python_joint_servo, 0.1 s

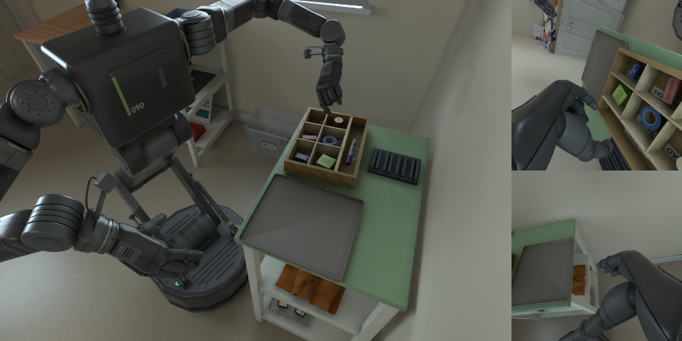R joints 33 64 -26 125 -99 65 -114, 395 -180 1031, -18 69 -71, 97 -1 -26, 96, tips 15 -12 123, 21 106 124, 4 106 125, -13 107 122, -28 104 102. L joints 96 103 -105 103 129 -55 -111, 354 469 971, 50 5 -86, -10 99 0, 35, tips 15 -12 124, 15 -81 125, 7 -44 74, -10 -41 66, -21 -39 60. Torso joints 328. Base. Camera 739 -277 1565, -48 46 -74, 73 68 -5
right.servo_j([0.581, 1.125, -0.460, 2.179, -1.730, 1.132, -1.992])
right.gripper.move(0.096)
right.move_thumb(0.015, -0.012, 0.123)
right.move_index(0.021, 0.106, 0.124)
right.move_middle(0.004, 0.106, 0.125)
right.move_ring(-0.013, 0.107, 0.122)
right.move_little(-0.028, 0.104, 0.102)
left.servo_j([1.671, 1.796, -1.828, 1.801, 2.254, -0.955, -1.939])
left.gripper.move(0.035)
left.move_thumb(0.015, -0.012, 0.124)
left.move_index(0.015, -0.081, 0.125)
left.move_middle(0.007, -0.044, 0.074)
left.move_ring(-0.010, -0.041, 0.066)
left.move_little(-0.021, -0.039, 0.060)
torso.move(0.328)
base.move(0.000, 0.000, 0.000)

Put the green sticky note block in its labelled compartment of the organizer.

finish()
